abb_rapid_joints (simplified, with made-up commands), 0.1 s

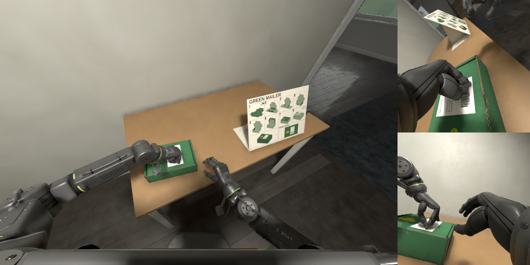R joints -11 38 -44 125 -78 -22 121, 383 -29 155, 56 65 -52, 68 0 73, 27, tips 13 19 105, 20 59 105, 5 59 105, -9 33 55, -18 32 49. L joints 35 50 -61 113 54 -46 0, 446 104 87, 5 -7 -100, -57 82 -9, 0, tips 11 -37 100, 20 -41 105, 2 -40 104, -11 -42 102, -23 -75 92. Torso joints 774. Base. Head 0 49. Camera 130 1 662, 66 0 -75, 0 -100 0
T_ROB_R: MoveAbsJ [-10.8,37.6,-43.9,125.0,-77.9,-21.8,121.4], v10, fine, tool0;
T_ROB_R: g_MoveTo 27.1;
T_ROB_R: Set_thumb [12.8,19.3,104.8];
T_ROB_R: Set_index [19.6,58.9,105.4];
T_ROB_R: Set_middle [4.9,59.0,105.3];
T_ROB_R: Set_ring [-8.6,33.5,55.5];
T_ROB_R: Set_little [-17.9,32.3,49.4];
T_ROB_L: MoveAbsJ [34.8,49.5,-60.9,113.0,53.6,-45.6,-0.3], v10, fine, tool0;
T_ROB_L: g_MoveTo 0.0;
T_ROB_L: Set_thumb [11.0,-37.5,100.2];
T_ROB_L: Set_index [20.3,-41.5,105.4];
T_ROB_L: Set_middle [2.2,-39.6,104.5];
T_ROB_L: Set_ring [-10.6,-41.7,101.8];
T_ROB_L: Set_little [-23.5,-75.3,91.6];
Set_torso [774.3];
Set_base [0.0,0.0,0.0];
Set_head [0.0,48.8];

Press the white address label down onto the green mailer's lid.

T_ROB_R: g_MoveTo 27.2;
T_ROB_R: Set_thumb [12.7,19.0,104.9];
T_ROB_R: Set_index [19.6,59.0,105.4];
T_ROB_R: Set_middle [4.2,59.0,105.4];
T_ROB_R: Set_ring [-8.6,33.4,55.5];
T_ROB_R: Set_little [-17.6,32.3,49.5];
T_ROB_L: MoveAbsJ [36.0,47.6,-61.1,110.7,54.2,-46.1,-1.1], v100, fine, tool0;
T_ROB_L: g_MoveTo 0.5;
T_ROB_L: Set_thumb [8.6,-36.3,100.1];
T_ROB_L: Set_index [19.6,-40.8,105.0];
T_ROB_L: Set_middle [1.7,-42.7,106.4];
T_ROB_L: Set_ring [-10.7,-42.9,102.1];
T_ROB_L: Set_little [-23.4,-75.0,91.9];
Set_head [-0.1,48.8];
